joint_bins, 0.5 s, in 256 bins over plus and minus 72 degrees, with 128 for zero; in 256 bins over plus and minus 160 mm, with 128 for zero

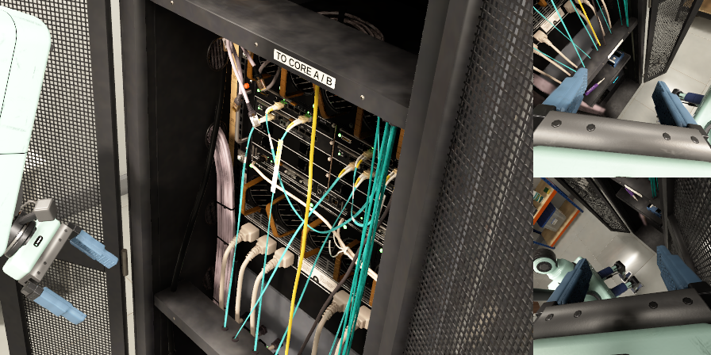R joints -1 -15 -16 81 27 96 115, 254 -258 70, 25 70 -67, 79 -55 -27, 94. L joints -1 -30 -9 99 23 73 92, 245 243 71, 54 -57 -62, -83 -47 -29, 94. Torso joints 255. Camera -164 -535 828, 59 60 -54, 74 -67 6

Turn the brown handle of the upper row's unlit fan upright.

138 127 134 132 129 130 127 255 139 127 132 130 132 133 124 255 164
